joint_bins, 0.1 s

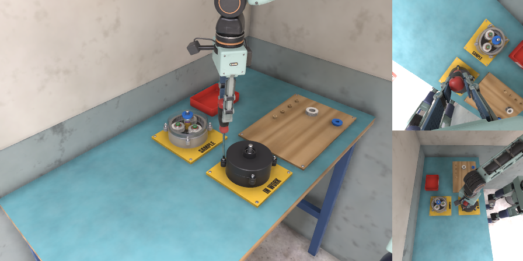R joints 9 33 36 87 -20 67 -23, 546 143 1093, 1 0 -100, 80 -60 1, 32. Torso joints 417. Base. Camera 83 720 1583, 56 -57 -60, -72 -70 -1

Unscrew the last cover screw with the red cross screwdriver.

135 131 139 129 121 130 89 0 128 128 128 128
